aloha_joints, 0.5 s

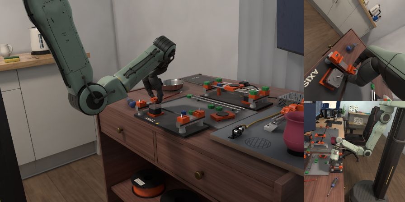R joints -5 8 108 37 -97 -79, 531 169 72, 24 3 -97, -2 100 2, 19, tips 20 30 149, 20 83 150, 8 53 83, -13 49 74. Torso joints 605. Base. Camera -92 -809 412, 50 81 -30, 84 -54 -6
[-0.095, 0.144, 1.888, 0.654, -1.693, -1.380, 0.16, 0.020, 0.030, 0.149, 0.020, 0.083, 0.150, 0.008, 0.053, 0.083, -0.013, 0.049, 0.074, 0.605, 0.000, 0.000, 0.000]

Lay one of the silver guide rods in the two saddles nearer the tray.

[-0.095, 0.150, 1.903, 0.656, -1.709, -1.367, 0.17, 0.020, 0.031, 0.149, 0.020, 0.083, 0.150, 0.008, 0.052, 0.089, -0.013, 0.048, 0.080, 0.605, 0.000, 0.000, 0.000]
